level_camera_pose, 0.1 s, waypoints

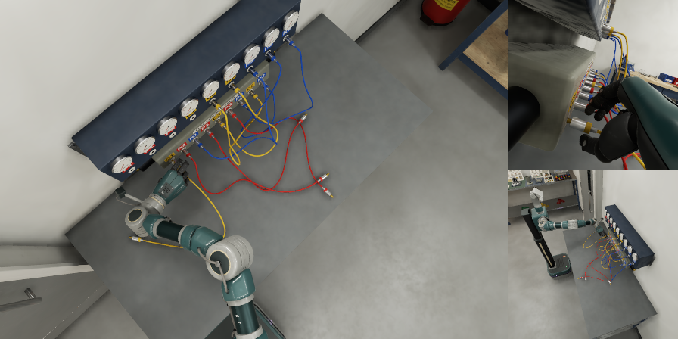R -258 1150 272, 12 76 64, 66 -54 52, 27, tips 14 26 124, 23 68 125, 4 69 125, -10 41 62, -22 40 55. Base. Camera 1322, 0 97 22, 100 0 0
R436787318512576564566446552027t500500500i500500500m500500500r500500500l500500500 B500500500

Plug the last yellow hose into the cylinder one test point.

R438788316487569571577462551026t501500500i500499500m501500500r500500503l500500501
